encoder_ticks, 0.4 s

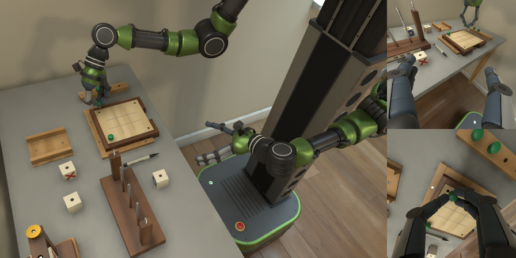R joints 15 18 83 30 -75 130, 615 -313 870, -1 0 -100, -84 -55 1, 8, tips 0 -13 144, 12 13 146, -12 12 146. L joints -5 -27 112 74 -79 12, 386 14 909, 69 -62 -38, -67 -74 0, 126, tips 0 75 145, 12 -74 147, -12 -74 147. Torso joints 671. Base. Camera 773 447 1619, -40 -52 -75, -86 50 11
2224,2250,2994,2390,1200,3528,8,0,-13,144,12,13,146,-12,12,146,1996,1737,3323,2890,1155,2189,126,0,75,145,12,-74,147,-12,-74,147,671,0,0,2048

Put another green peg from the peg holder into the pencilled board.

2215,2255,2984,2380,1206,3532,0,0,-4,141,12,6,143,-12,5,144,1996,1737,3323,2890,1154,2189,126,0,75,145,12,-74,147,-12,-74,147,671,0,0,2048
